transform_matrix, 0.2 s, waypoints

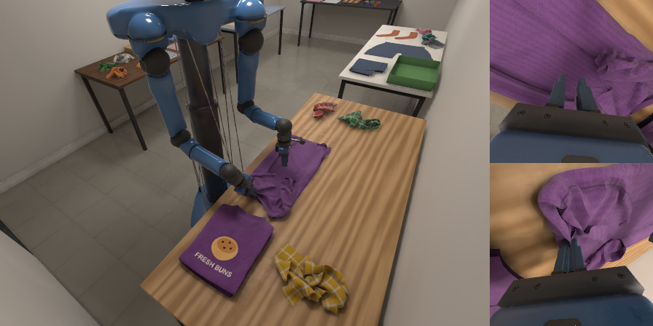R 421 30 838, 5 52 -85, -49 76 43, 4. L 354 259 883, 9 5 -99, 73 -68 3, 24. Base. Camera 1127 -357 1798, -66 32 -68, 47 88 -4
right matrix: -0.868 -0.494 0.053 0.421 -0.399 0.758 0.516 0.030 -0.295 0.427 -0.855 0.838; gripper: 0.004
left matrix: 0.677 0.731 0.091 0.354 0.730 -0.682 0.047 0.259 0.096 0.034 -0.995 0.883; gripper: 0.024
base: 0.000 0.000 0.000

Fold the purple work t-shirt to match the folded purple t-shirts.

right matrix: -0.868 -0.494 0.050 0.421 -0.400 0.756 0.518 0.030 -0.293 0.429 -0.854 0.838; gripper: 0.001
left matrix: 0.659 0.747 0.083 0.342 0.747 -0.664 0.043 0.261 0.088 0.034 -0.996 0.865
